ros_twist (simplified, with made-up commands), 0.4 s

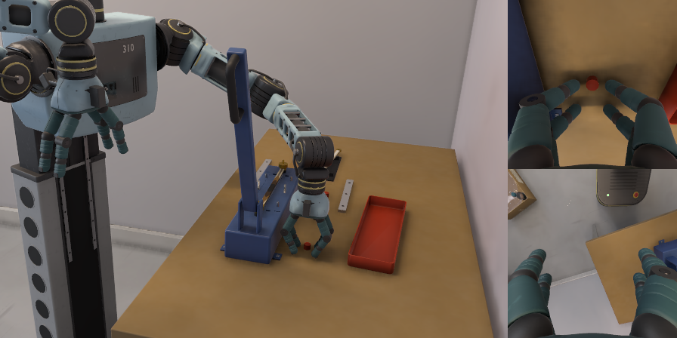R 329 -262 304, 0 0 -100, 0 100 0, 112, tips 19 -66 131, 19 66 131, -19 66 131, -19 -66 131. L 543 142 17, 2 -7 -100, 94 33 0, 31, tips 19 23 131, 19 -23 131, -19 -23 131, -19 23 131. Base. Camera 1034 -813 640, -51 77 -38, 82 57 3

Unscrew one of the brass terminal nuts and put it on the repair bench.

right_twist: {linear: {x: 0.000, y: 0.000, z: 0.000}, angular: {x: 0.00, y: 0.00, z: 0.00}}
right_gripper: {position: 0.112}
right_thumb: {thumb_x: 0.000, thumb_y: 0.000, thumb_z: 0.000}
right_index: {index_x: 0.000, index_y: 0.000, index_z: 0.000}
right_middle: {middle_x: 0.000, middle_y: 0.000, middle_z: 0.000}
right_ring: {ring_x: 0.000, ring_y: 0.000, ring_z: 0.000}
left_twist: {linear: {x: -0.002, y: 0.000, z: 0.105}, angular: {x: 0.00, y: 0.00, z: -0.02}}
left_gripper: {position: 0.032}
left_thumb: {thumb_x: 0.000, thumb_y: 0.000, thumb_z: 0.000}
left_index: {index_x: 0.000, index_y: 0.000, index_z: 0.000}
left_middle: {middle_x: 0.000, middle_y: 0.000, middle_z: 0.000}
left_ring: {ring_x: 0.000, ring_y: 0.000, ring_z: 0.000}
cmd_vel: {linear: {x: 0.000, y: 0.000}, angular: {z: 0.000}}
